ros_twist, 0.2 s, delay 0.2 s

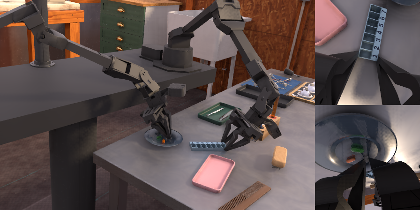R 354 116 21, 47 27 -84, -49 87 1, 7. L 497 221 12, -32 -40 -86, -78 63 0, 35. Camera 930 -584 489, -62 68 -38, 71 70 9

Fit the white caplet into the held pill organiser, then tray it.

right_twist: {linear: {x: 0.000, y: 0.003, z: 0.001}, angular: {x: 0.01, y: -0.01, z: 0.01}}
right_gripper: {position: 0.002}
left_twist: {linear: {x: 0.000, y: 0.000, z: 0.000}, angular: {x: 0.00, y: 0.00, z: 0.00}}
left_gripper: {position: 0.030}
